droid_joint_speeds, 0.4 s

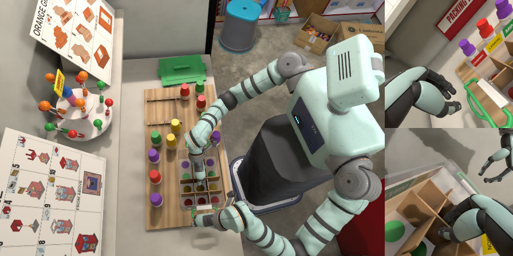R joints 52 14 -30 85 89 -93 -4, 502 39 80, 0 9 -100, 16 98 8, 4, tips 13 30 105, 18 46 106, 3 47 105. L joints 45 38 -14 110 76 -118 68, 545 211 163, -1 0 -100, -99 15 1, 14, tips 12 -26 105, 18 -52 105, 3 -53 105. Torso joints 237. Base. Camera 617 286 1109, -12 -42 -90, -97 25 1

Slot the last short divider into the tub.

[0.19, 0.26, 0.08, 0.53, 0.03, -0.33, 1.09, 0.82, 0.000, -0.008, 0.000, 0.000, 0.012, 0.000, 0.000, 0.014, 0.000, 0.00, 0.00, 0.00, 0.00, 0.00, 0.00, 0.00, 0.82, 0.000, 0.000, 0.000, 0.000, 0.000, 0.000, 0.000, 0.000, 0.000, -0.001, 0.000, 0.000, 0.000]
